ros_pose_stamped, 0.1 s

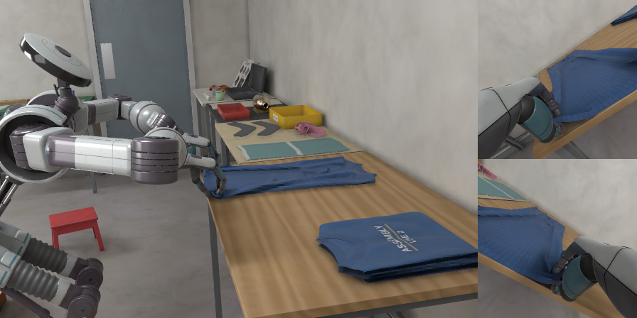R 642 -94 29, 24 -2 -97, 97 -8 24, 16, tips 18 41 153, 30 76 154, 4 79 156. L 662 202 29, 23 -3 -97, -97 8 -24, 15, tips 21 -40 153, 29 -74 154, 5 -77 154. Base. Camera 446 -1665 608, 18 94 -28, 98 -20 -5
right_pose: {position: {x: 0.6418, y: -0.0939, z: 0.0288}, orientation: {x: 0.730, y: 0.673, z: 0.084, w: 0.088}}
right_gripper: {position: 0.0163}
right_thumb: {thumb_x: 0.0178, thumb_y: 0.0407, thumb_z: 0.1526}
right_index: {index_x: 0.0298, index_y: 0.0763, index_z: 0.1540}
right_middle: {middle_x: 0.0043, middle_y: 0.0786, middle_z: 0.1556}
left_pose: {position: {x: 0.6619, y: 0.2021, z: 0.0288}, orientation: {x: -0.673, y: 0.730, z: -0.091, w: 0.077}}
left_gripper: {position: 0.0152}
left_thumb: {thumb_x: 0.0211, thumb_y: -0.0401, thumb_z: 0.1527}
left_index: {index_x: 0.0294, index_y: -0.0739, index_z: 0.1539}
left_middle: {middle_x: 0.0052, middle_y: -0.0775, middle_z: 0.1542}
base: {forward: 0.0000, left: 0.0000, turn_left: 0.000}

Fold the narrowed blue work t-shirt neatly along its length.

right_pose: {position: {x: 0.6406, y: -0.0941, z: 0.0298}, orientation: {x: 0.730, y: 0.673, z: 0.084, w: 0.088}}
right_gripper: {position: 0.0360}
right_thumb: {thumb_x: 0.0226, thumb_y: 0.0300, thumb_z: 0.1531}
right_index: {index_x: 0.0296, index_y: 0.0858, index_z: 0.1543}
right_middle: {middle_x: 0.0063, middle_y: 0.0846, middle_z: 0.1540}
left_pose: {position: {x: 0.6608, y: 0.2020, z: 0.0295}, orientation: {x: -0.673, y: 0.730, z: -0.091, w: 0.076}}
left_gripper: {position: 0.0343}
left_thumb: {thumb_x: 0.0215, thumb_y: -0.0308, thumb_z: 0.1531}
left_index: {index_x: 0.0299, index_y: -0.0846, index_z: 0.1549}
left_middle: {middle_x: 0.0058, middle_y: -0.0847, middle_z: 0.1546}
base: {forward: 0.0001, left: 0.0000, turn_left: 0.000}
